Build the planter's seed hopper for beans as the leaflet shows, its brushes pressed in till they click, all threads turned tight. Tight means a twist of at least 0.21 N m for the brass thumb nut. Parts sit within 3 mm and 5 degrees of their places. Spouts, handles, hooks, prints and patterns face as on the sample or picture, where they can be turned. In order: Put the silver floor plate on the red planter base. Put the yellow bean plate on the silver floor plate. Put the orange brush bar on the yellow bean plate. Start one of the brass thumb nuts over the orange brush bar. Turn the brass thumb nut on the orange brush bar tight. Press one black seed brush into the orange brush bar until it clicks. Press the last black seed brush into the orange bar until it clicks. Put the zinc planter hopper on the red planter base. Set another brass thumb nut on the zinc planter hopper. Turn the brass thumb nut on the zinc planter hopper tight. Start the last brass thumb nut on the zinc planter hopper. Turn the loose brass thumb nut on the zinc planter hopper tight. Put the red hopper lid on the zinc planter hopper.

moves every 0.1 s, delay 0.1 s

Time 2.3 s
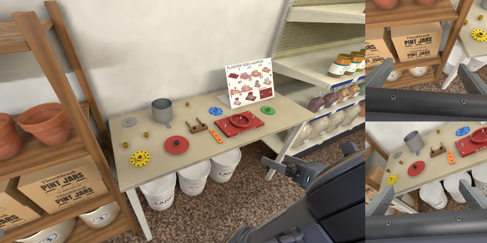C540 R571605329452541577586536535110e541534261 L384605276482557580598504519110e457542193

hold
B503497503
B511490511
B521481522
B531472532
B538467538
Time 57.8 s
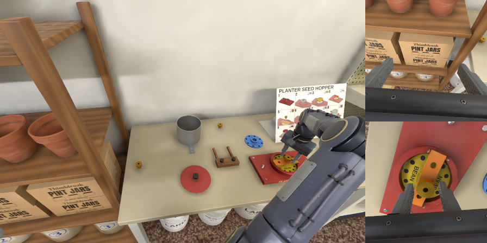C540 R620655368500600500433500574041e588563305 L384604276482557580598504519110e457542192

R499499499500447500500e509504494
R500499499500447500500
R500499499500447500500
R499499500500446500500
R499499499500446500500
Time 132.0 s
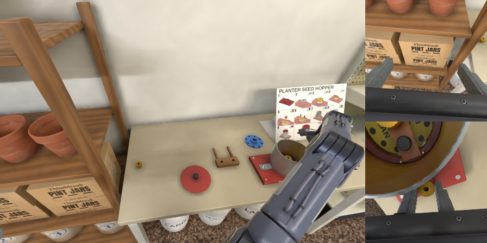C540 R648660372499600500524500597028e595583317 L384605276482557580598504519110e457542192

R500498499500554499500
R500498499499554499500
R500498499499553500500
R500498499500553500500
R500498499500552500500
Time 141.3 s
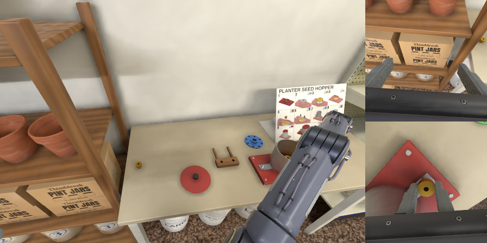C540 R648661372500600500586500450028e590583321 L384605276482557580598504519110e457542192

hold
hold
hold
R500500499500492500500
R499499499500477500500
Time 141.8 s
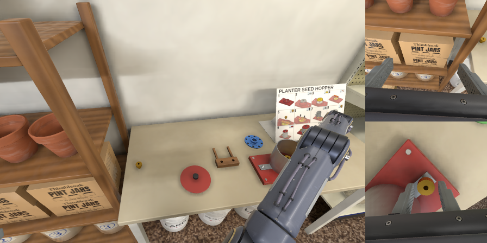C540 R648660372500600500587500451040e590582321 L384605276482557580598504519110e457542192

R499498499500463500500
R499499500500454500500
R500499500500448500500
R500499499500448500500
R499499498500448500500
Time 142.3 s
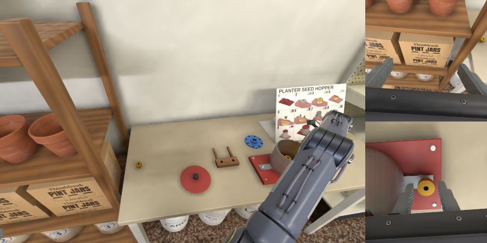C540 R648660372500600500596500527040e592583320 L384605276482557580598504519110e457542192

R498499499500446500500
R499498500500447500500e506501493
R500499499500447500500
R500499499500446500500
R499499499500446500500
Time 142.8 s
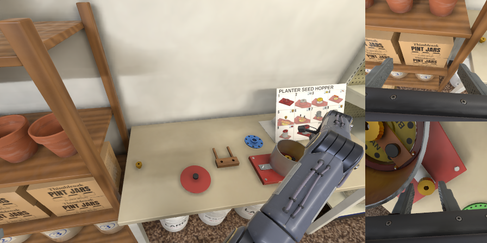C540 R648660372500600500530500596040e594583317 L384605276482557580598504519110e457542192

R499498499500447500500
R499499499500448500500
R499499499500447500500
R499499499500448500500
R499499499500446500500
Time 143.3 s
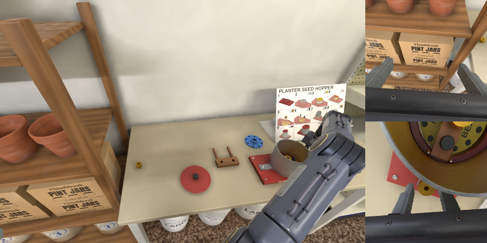C540 R648660372500600500444500583040e596583315 L384605276482557580598504519110e457542192

R500499499500446500500
R500499500500447500500
R499499500500448500500
R499499499500447500500
R499499499500447500500e507505495
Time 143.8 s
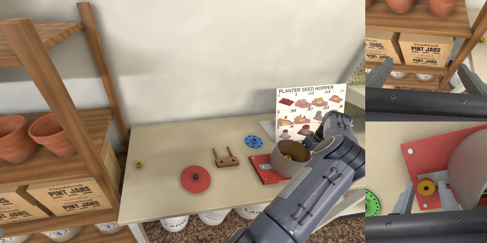C540 R648660372500600500401500488040e598584313 L384605276482557580598504519110e457542192

R499499499500447500500
R500499499500448500500
R499499499500451500500
R499499500500456500500
R499499499500469500500
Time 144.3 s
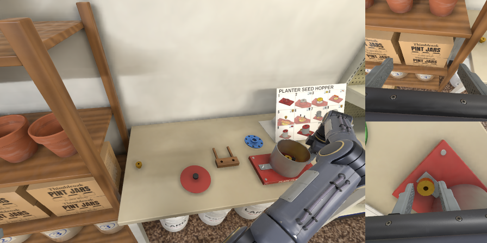C540 R648660372500600500446500416040e601586311 L384605276482557580598504519110e457542192

R500499499500486500500
hold
hold
R499499499500500500460
hold
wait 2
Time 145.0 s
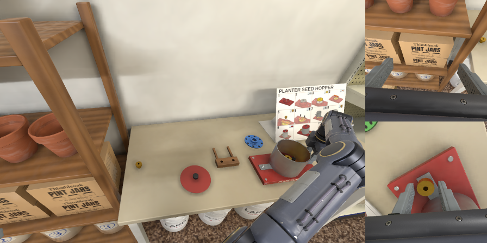C540 R648660372500600500472499404040e601586311 L384605276482557580598504519110e457542192

hold
hold
R499499499500509500500
R499499499500523500500
R499499499500537500500
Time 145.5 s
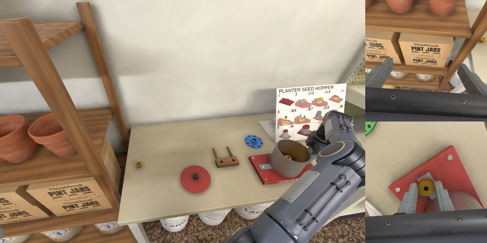C540 R648660372500600500467500406029e601586311 L384605276482557580598504519110e457542192

R499499499500547500500
R499499499500552500500
R499499499500552499500
R499498499500552500500
R499498499500553500500
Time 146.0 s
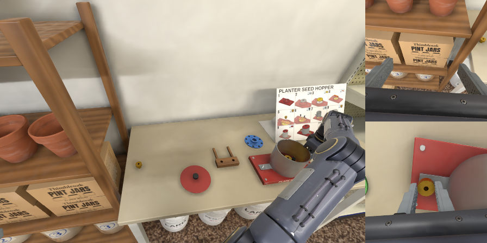C540 R648660372500600500404500472029e599584313 L384605276482557580598504519110e457542192

R499498499500554500500e498499503
R499498499500554500500
R499498499500553500500
R500498499500552500500
R500498499500553500500
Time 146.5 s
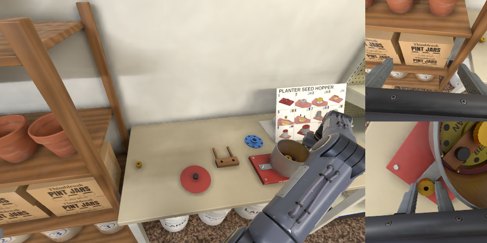C540 R647660372500600500419500558028e597583314 L384605276482557580598504519110e457542192

R500498499500553500500
R500498499500552500500
R500498499500553500500
R500498499500553500500e498500502
R500498499500553500500
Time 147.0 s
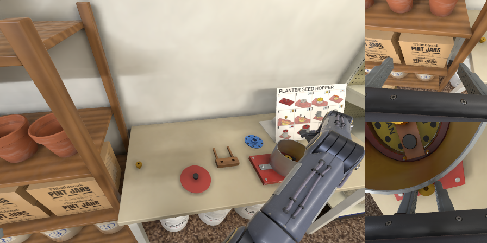C540 R648660372500600500504500600028e595583317 L384605276482557580598504519110e457542192

R500498498499553500500
R500498498499554500500
R500498498499553500500
R500498498499554500500
R499498498500553500500
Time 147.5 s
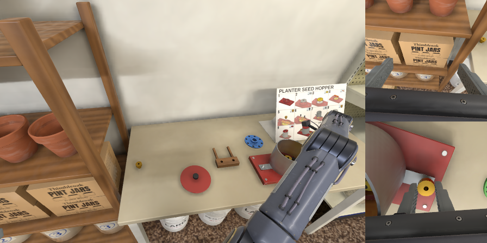C540 R648660372500600500586500550029e593583319 L384605276482557580598504519110e457542192

R499498498500553500500
R499498498499549500500
R499498498499543500500
R499498498500530500500
R499498498500514500500
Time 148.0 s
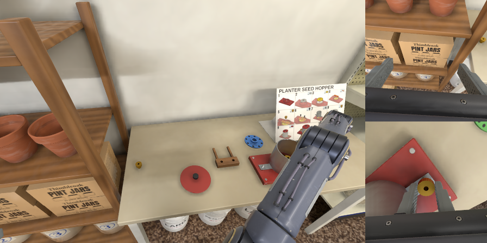C540 R648660372500600500590500455028e590583321 L384605276482557580598504519110e457542192

hold
hold
R499498498500499500511
hold
hold
hold
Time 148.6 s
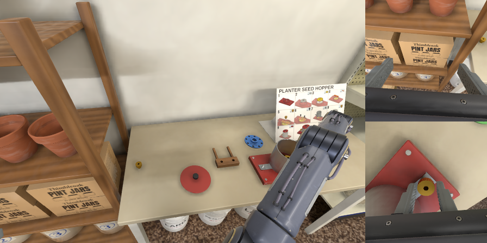C540 R648660372500600500586500449039e590582322 L384605276482557580598504519110e457542192

R499499499500497500500
R499499499500485500500
R499499499500470500500e505501496
R499499500500457500500
R500499500500451500500
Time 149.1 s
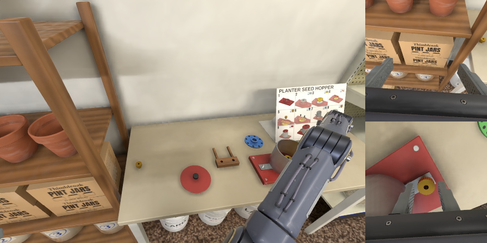C540 R648660371500600500598500479039e591582321 L384604276482557580598504519110e457542192

R499499499500447500500
R499499499500447500500
R499499499500447500500
R499499499500447500500
R500499499500448500500
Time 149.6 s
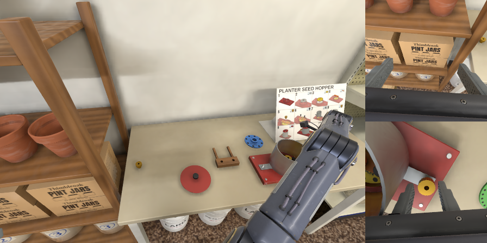C540 R648660372500600500572500570040e593582319 L384604276482557580598504519110e457542192

R500499499500446500500
R499499499500446500500
R499499499500448500500e507501494
R499499500500446500500
R500499499500447500500
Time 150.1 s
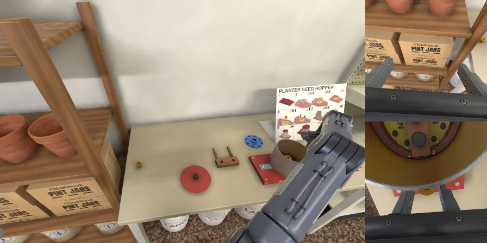C540 R648660372500600500480500598040e595583316 L384605276482557580598504519110e457542192

R499499499500447500500
R499498499500447500500
R499498499500448500500
R500499499500448500500
R499500499500447500500
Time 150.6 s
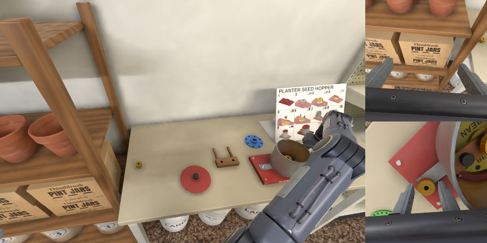C540 R648660372500600500407500536040e597583314 L384605276482557580598504519110e457542192

R499499500500447500500
R499499499500446500500
R500499499500447500500
R499499500500448500500e506505495
R500498500500448500500
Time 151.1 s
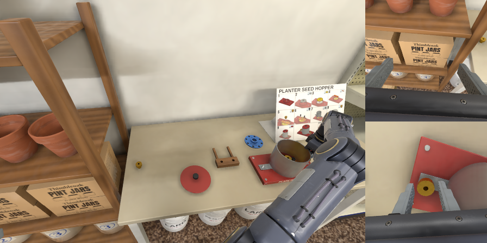C540 R648660372500600500413500450040e599585312 L384605276482557580598504519110e457542192

R500499499500455500500
R499499499500463500500
R499499499500477500500
R499499499
hold
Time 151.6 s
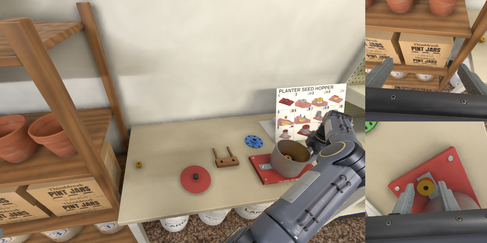C540 R648660372500600499470499404039e601586311 L384605276482557580598504519110e457542192

R499499499500500500460
hold
hold
hold
hold
hold
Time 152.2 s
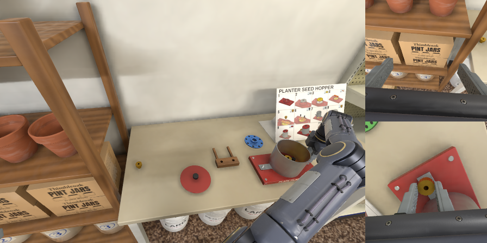C540 R648660372500600500472500404028e601586311 L384605276482557580598504519110e457542192

R499499499500503500500
R499499499500517500500
R499499499500533500500
R499499499500544500500
R499499499500550500500
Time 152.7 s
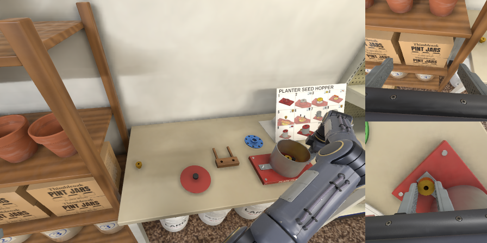C540 R648660372500600500448500414028e601586311 L384605276482557580598504519110e457542192

R499499499500552500500
R499499499500553499500
R499499499500554499500
R499499499500553500500
R499499499500554500500
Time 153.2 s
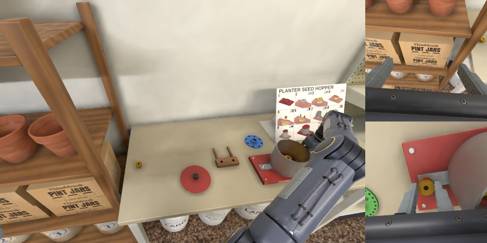C540 R648660372500600500400500503028e598584313 L384605276482557580598504519110e457542192

R499499499500553500500e498499502
R499499499500553500500
R499499499500554500500
R499498499500554500500
R499498499500554500500
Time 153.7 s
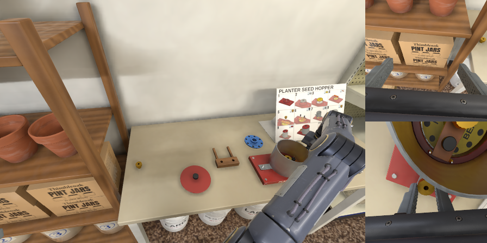C540 R648660372500600500440500580028e597583315 L384605276482557580598504519110e457542192

R499498499500553500500
R499498499500553500500
R499498499500553500500
R499498499500553500500
R499498499500553500500e498501502
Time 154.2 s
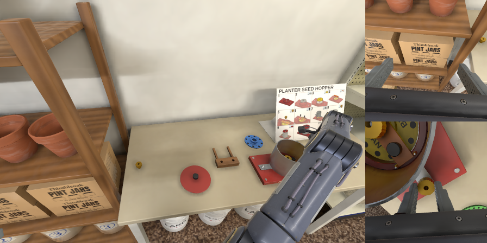C540 R648660372500600500545500589028e594583318 L384605276482557580598504519110e457542192

R499498499500553500500
R499498499500553500500
R499498499500553500500
R499498499500548500500
R499498498500544500500
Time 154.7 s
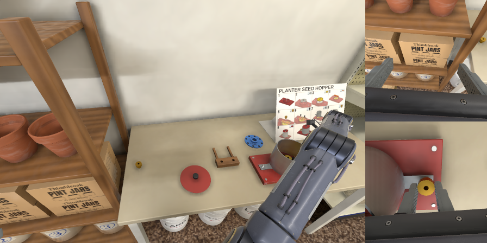C540 R648660372500600500598500521028e592582319 L384604276482557580598504519110e457542192

R499498498500540500500
R499498499500532500500
R500499500500525500500
R500499499500518500500
R499499499500511500500
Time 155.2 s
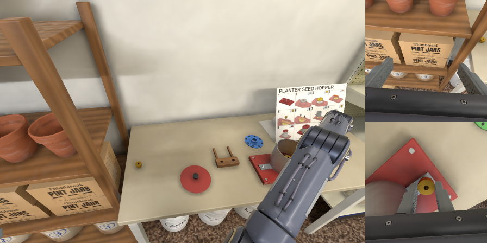C540 R648660372500600500590500456028e591583321 L384604276482557580598504519110e457542192

R499499499500505500500
hold
hold
R499499499500501500511
hold
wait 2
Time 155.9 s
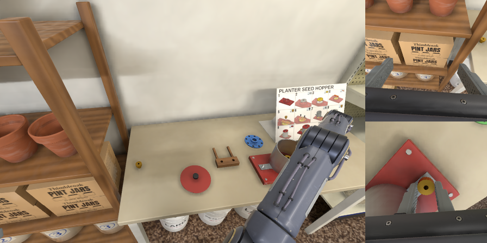C540 R648660372500600500587500450034e590583322 L384604276482557580598504519110e457542192

hold
hold
R500496499500498500500
R500492499500493500500
R500484499500485500500
R499475499500475500500
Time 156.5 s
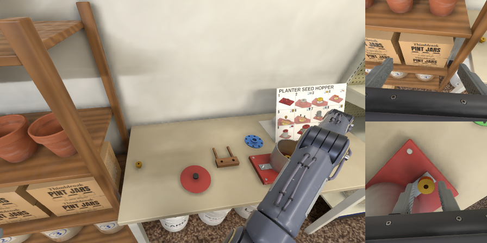C540 R648659372500600500588500452039e590582321 L384604276482557580598504519110e457542192

R498465499500473500500
R495457499500476500500
R488454499500479500510
R477456499500481500500
R465459499500477500500
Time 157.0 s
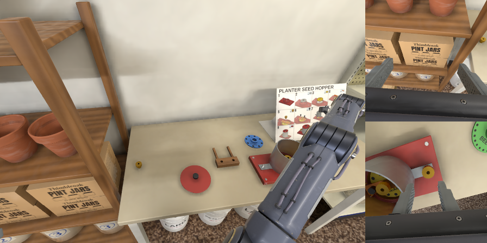C540 R645640372500600500600500497039e588576319 L384604276482557580598504519110e457542192

R457466499500471500500e479462481
R453474498500466500500
R450479498500463500500
R448483499500462501500
R447487499500462501500
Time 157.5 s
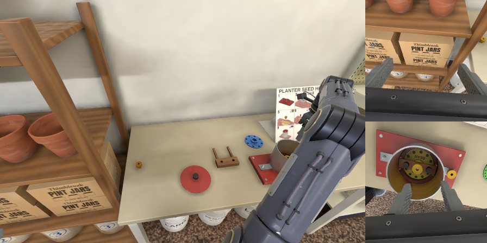C540 R626624371501600500589499545049e576556308 L384605276482557580598504519110e457542192

R446490499500462500500
R446492498500462500500
R446494498499461501500
R447496498499462501500
R445497499500462500500
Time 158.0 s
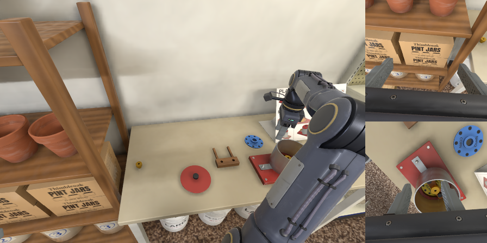C540 R594619371500600500531500595049e568546298 L384605276482557580598504519110e457542193

R445498499500462500500
R446500498500462501500
R447501498500463501500
R448502499500463500500
R446503499500462500500
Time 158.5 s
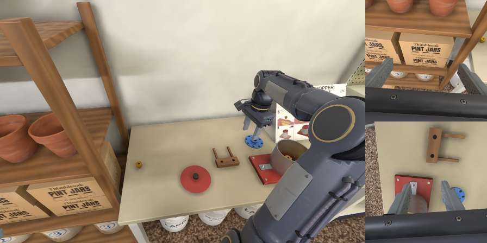C540 R568618370500600500466500594049e565543294 L384605276482557580598504519110e458542192

R446504499500462500500
R447505498500462501500
R446506498500461501500e498506516
R447507498500462500500
R449507499500463500500
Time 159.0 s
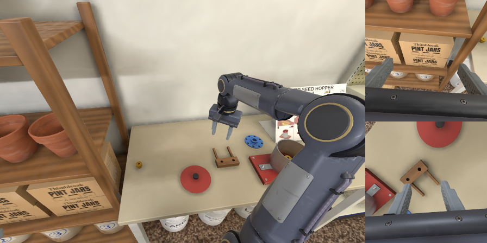C540 R538621370500600500412500547049e563544299 L384605276482557580598504519110e458542192

R448507499500463500500
R448509499500463500500
R448510498500463501500
R448511498500462501500
R449511499500462500500
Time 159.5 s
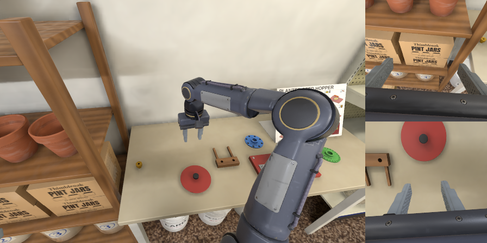C540 R509625369500600500403500477049e557549312 L384605276482557580598504519110e458542192

R449513499500462500500e478519532
R449514499500463501500e476521530
R449515498500462501500e472522528
R451516498501463500500e469522525
R451518498501463501500
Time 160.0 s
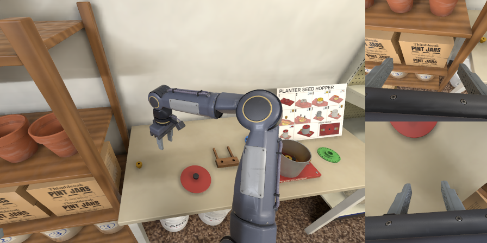C540 R478634369500600499448499414049e544560328 L384605276482557580598504519110e458542192

R451521498500464501500
R455523498500470500500
R457527498501476500500
R467528499501484501500
R479527499500492501500
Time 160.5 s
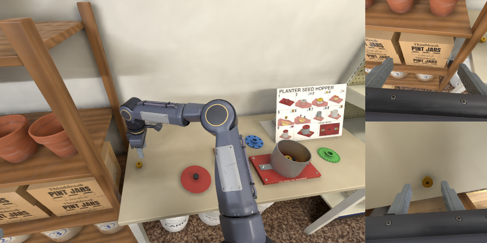C540 R452646368501600500507500400049e523574338 L384605276482557580598504519110e458542192

R490522500
R497516500
R500509500501500500500
R501503499
hold
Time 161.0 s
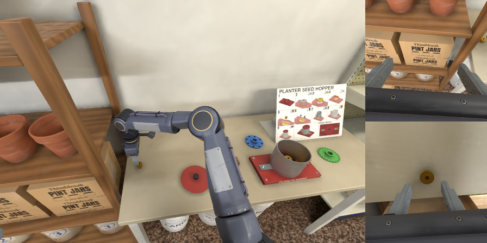C540 R446657368500600500514500401049e517580341 L384605276482557580598504519110e458542192

hold
hold
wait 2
R503500500
hold
hold
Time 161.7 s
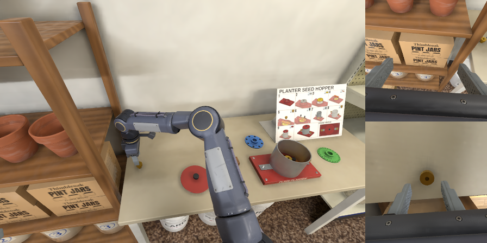C540 R447658368500600500514500401049e517580341 L384605276482557580598504519110e458542192

hold
R501504499
R501510498e501508504
R501516498
R501519498
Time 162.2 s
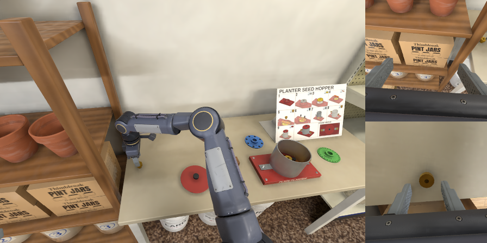C540 R447661368500600500514500401049e518581342 L384605276482557580598504519110e458542192

R501516498
R501511499
R501506499
hold
hold
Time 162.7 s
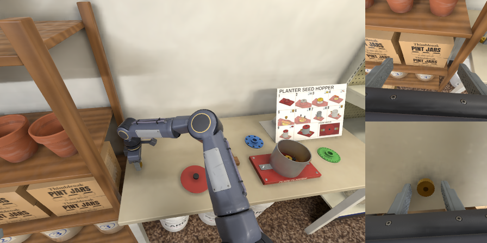C540 R447667367500600500514500401049e517585343 L384605276482557580598504519110e458542192

R501499500500500501460
R501499500500500501460
R501499499500500500460
hold
hold
